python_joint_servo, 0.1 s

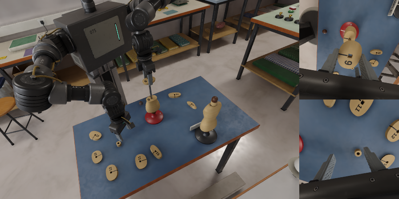R joints 96 31 -120 109 -63 -3 -35, 480 -239 122, 0 0 -100, 34 -94 0, 67. L joints 117 0 -106 104 -68 22 84, 446 -3 306, 0 0 -100, 94 -35 0, 47. Torso joints 767. Base. Camera 947 -413 809, -55 44 -71, 70 70 -11
right.servo_j([1.681, 0.549, -2.090, 1.898, -1.099, -0.052, -0.604])
right.gripper.move(0.067)
left.servo_j([2.035, -0.004, -1.845, 1.810, -1.192, 0.385, 1.465])
left.gripper.move(0.047)
torso.move(0.767)
base.move(0.000, 0.000, 0.000)

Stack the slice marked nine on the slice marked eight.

left.servo_j([2.019, -0.007, -1.852, 1.812, -1.188, 0.367, 1.468])
left.gripper.move(0.043)
